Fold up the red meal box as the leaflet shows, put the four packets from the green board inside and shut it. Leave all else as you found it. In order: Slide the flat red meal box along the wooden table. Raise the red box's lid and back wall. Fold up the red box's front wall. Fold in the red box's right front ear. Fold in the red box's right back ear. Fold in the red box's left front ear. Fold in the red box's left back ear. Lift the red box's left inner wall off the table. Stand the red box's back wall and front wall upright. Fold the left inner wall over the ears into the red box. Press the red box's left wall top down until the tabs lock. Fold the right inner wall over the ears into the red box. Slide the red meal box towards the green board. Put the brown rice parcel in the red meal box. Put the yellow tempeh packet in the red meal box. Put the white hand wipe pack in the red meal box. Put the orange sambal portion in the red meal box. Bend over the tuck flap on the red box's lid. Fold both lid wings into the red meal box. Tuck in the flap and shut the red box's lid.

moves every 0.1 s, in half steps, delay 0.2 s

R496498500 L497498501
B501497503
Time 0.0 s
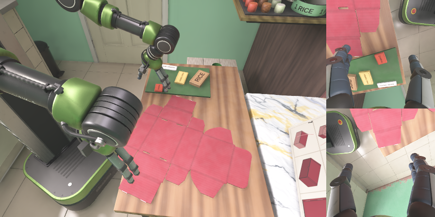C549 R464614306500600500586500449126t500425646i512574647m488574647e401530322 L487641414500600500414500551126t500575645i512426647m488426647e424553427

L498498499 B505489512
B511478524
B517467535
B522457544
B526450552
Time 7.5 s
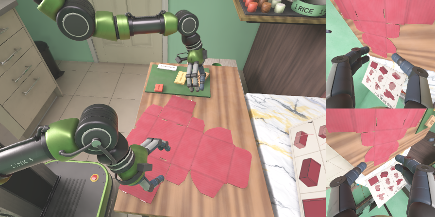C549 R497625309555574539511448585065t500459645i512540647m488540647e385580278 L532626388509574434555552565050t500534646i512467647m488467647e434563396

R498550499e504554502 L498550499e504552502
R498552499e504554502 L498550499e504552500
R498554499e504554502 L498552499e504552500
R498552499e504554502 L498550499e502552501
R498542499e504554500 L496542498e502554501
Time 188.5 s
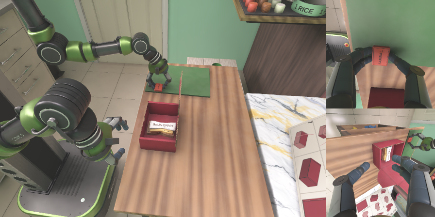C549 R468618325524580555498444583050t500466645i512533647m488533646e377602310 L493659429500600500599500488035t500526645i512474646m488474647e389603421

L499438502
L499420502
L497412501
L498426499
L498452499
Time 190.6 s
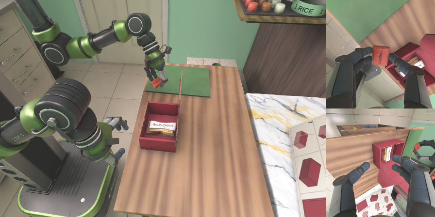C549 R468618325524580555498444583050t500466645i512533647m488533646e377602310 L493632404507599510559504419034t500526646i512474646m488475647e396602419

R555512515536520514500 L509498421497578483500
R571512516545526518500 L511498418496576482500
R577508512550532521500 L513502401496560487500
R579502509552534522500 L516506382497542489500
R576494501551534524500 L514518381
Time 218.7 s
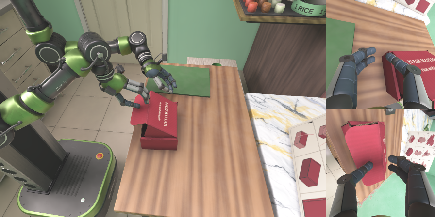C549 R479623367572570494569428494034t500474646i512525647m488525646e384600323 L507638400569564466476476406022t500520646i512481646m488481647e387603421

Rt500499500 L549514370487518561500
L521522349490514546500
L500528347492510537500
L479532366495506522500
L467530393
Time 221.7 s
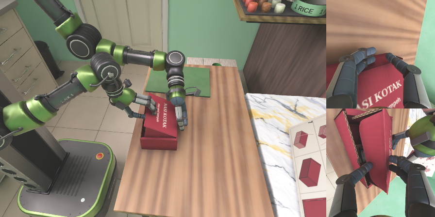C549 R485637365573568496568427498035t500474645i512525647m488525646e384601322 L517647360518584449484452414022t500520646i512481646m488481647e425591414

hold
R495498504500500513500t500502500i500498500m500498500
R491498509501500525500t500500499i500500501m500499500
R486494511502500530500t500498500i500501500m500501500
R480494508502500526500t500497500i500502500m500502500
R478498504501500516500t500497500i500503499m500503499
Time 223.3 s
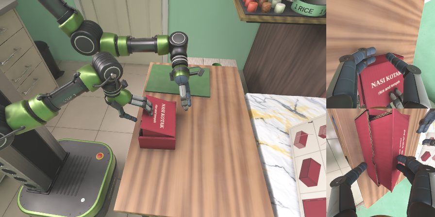C549 R477642367561579497579438497066t500460645i512544646m488543647e384600322 L520635379518584449484451414022t500520646i512481646m488481647e426591421

R492528498i500495500m500494500 L428466609504500488500
R496522500i500495500m500494500 L433470596504500488500
R496518500 L445476577503500490500
R496514498i500495499m500495499 L465486547
L482494522
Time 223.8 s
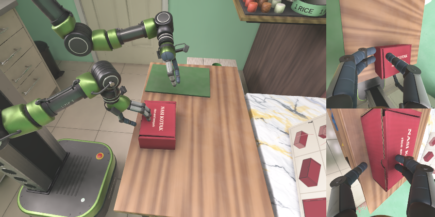C549 R476649367563578497578437496063t500460645i512540647m488540647e382601321 L509627402525583451481454413022t500520646i512481646m488481647e414597427

hold
hold
hold
R498490499t500491500i500505500m500504500 L499496502t500508499i500492500m500492500
R494474495t500485500i500514500m500513500 L499492506t500516499i500484500m500484500
R479446476500500500500i500516500m500515500 L499490511t500518500i500482500m500482500
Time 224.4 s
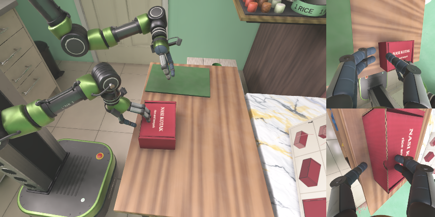C549 R475651367563578497577437496062t500460645i512539646m488539646e381601321 L504626409527583451480456413022t500520646i512481646m488481647e410598428

R461424453t500492500i500511500m500511500 L500488513
R444424422i500504500 L499488515t500506500
R437434400m500501500 L499486515m500497500
R432448387 L499488515
R433456385 L499488515
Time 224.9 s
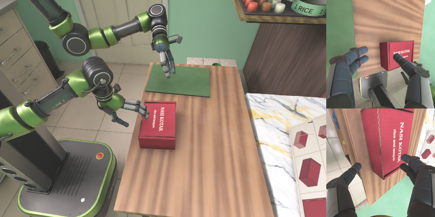C549 R470641361563578497578437496090t500446645i512553647m488553647e376602317 L505624411527583451480456413058t500538646i512463647m488464647e411597429

R441464396 L499490515
R452470415 L498492513
R467482445 L498494508
R482490473
hold
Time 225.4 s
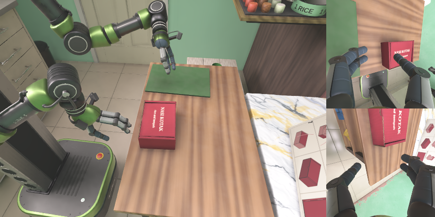C549 R459632340563578498578437496090t500446645i512553647m488553647e360603308 L505622414527583451480456413059t500539646i512462647m488463647e412597430

hold
hold
hold
hold
hold
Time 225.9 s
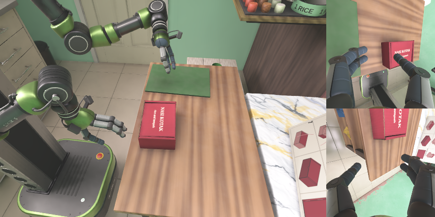C549 R456631335563578497578437496090t500446645i512553647m488553647e357603307 L505622415527583451480456413059t500539646i512462647m488463647e412597431

hold
hold
hold
hold
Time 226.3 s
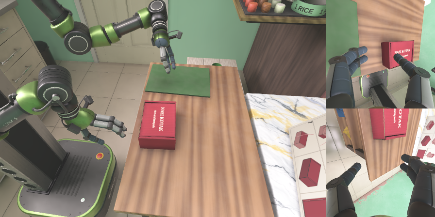C549 R456631335563578497578437496090t500446645i512553647m488553647e357603307 L505622415527583451480456413059t500539646i512462647m488463647e412597431

hold
hold
hold
hold
hold
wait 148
done
